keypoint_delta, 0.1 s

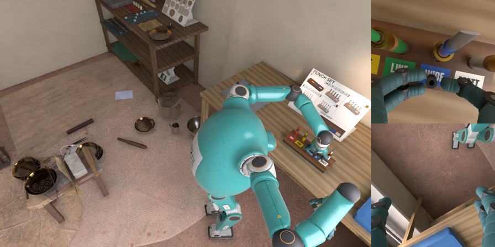R 572 1067 411, 0 100 0, -7 0 100, 126, tips 0 -75 146, 12 74 147, -12 74 147. L 762 1245 851, 21 96 20, 71 -1 -71, 19, tips 0 19 129, 12 -18 130, -12 -18 131. Base. Camera 1306, 0 75 66, 100 0 0

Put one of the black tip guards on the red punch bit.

R500500500 L500500500494499507507499494t500496500i500505500m500504500
